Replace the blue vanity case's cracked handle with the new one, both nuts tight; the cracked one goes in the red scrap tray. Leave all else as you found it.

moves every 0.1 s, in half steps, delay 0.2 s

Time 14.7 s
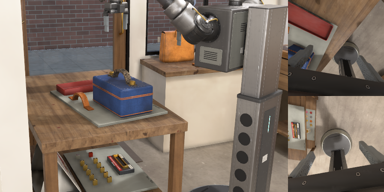C517 R556598803500600500567500575110e604489829 L467575751500600500567500575110e486498694

L500500497 B509502578
B509502579
B508502580
B509502584
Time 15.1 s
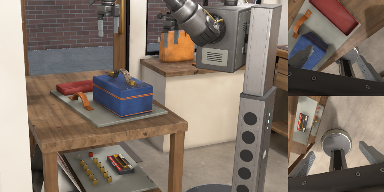C517 R535598790500600500547500588110e576489826 L461575717500600500547500588110e493498667

B509502585
B509502584
R499500499 B509502584
B509502584
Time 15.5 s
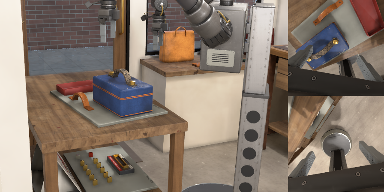C517 R520598773500600500526500597110e548489816 L464575686500600500526500597110e508498641

B509502581
B508502580
B508502578
B508503575
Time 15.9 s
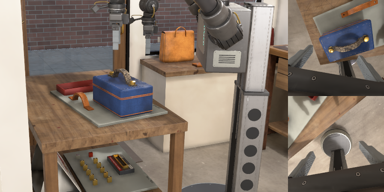C517 R507598750500600500500500600110e523489799 L475575652500600500501500600110e529498620

B507503574
L500500500 B506503569
B506503567
B506503564
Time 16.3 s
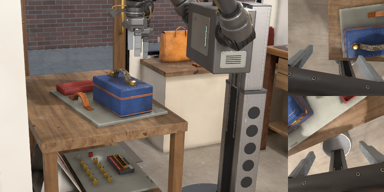C517 R500598725500600500475500597110e505489779 L494575622500600500475500597110e552498606

B506503559
B505503554
L499500501 B504503549
B504503545
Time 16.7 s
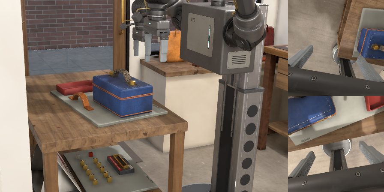C517 R499598708500600500459500591110e494489759 L511575605500600500459500591110e573498598

B504503539
R500500503 B503503533
B502503527
B502503522
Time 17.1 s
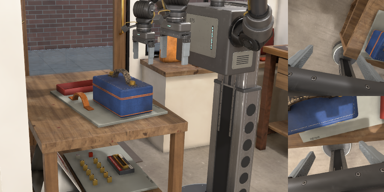C517 R501598693500600500446500584110e489489744 L528575593500600500446500584110e589498596

L500498503 B502503516
R500498503 L497498503 B501503509
hold
hold
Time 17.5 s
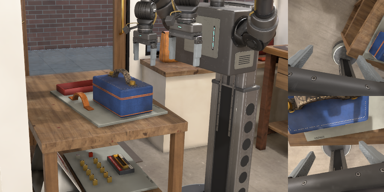C517 R502598688500600500442500581110e487489737 L534575590500600500442500581110e597498595

hold
hold
hold
hold
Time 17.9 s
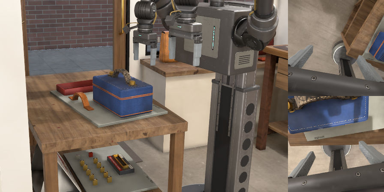C517 R502598688500600500441500581110e487489737 L534574590500600500441500581110e597498595

hold
hold
R500494500500524500460 B500500500
R500488500500552500460
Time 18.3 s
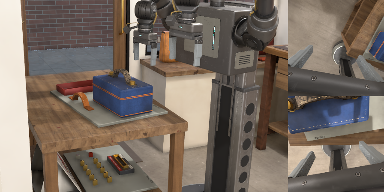C517 R503598688500600500441500581110e487489737 L534575590500600500441500581110e597498595

R496484501500578500460
R492484500500598500460e498496513
R487486498500608500460e500496511
R483490499500614500461e494500511
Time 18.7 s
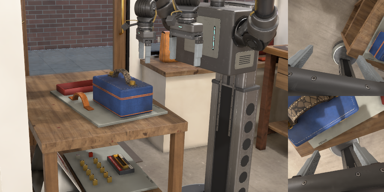C517 R502596688500600500481500598076e486489738 L535575590500600500441500581110e597498595

R482492501500616500500e488504511
R480494499500616500500e487506510
R477496499500616500500e486508508
R475498499500616500500e484508507
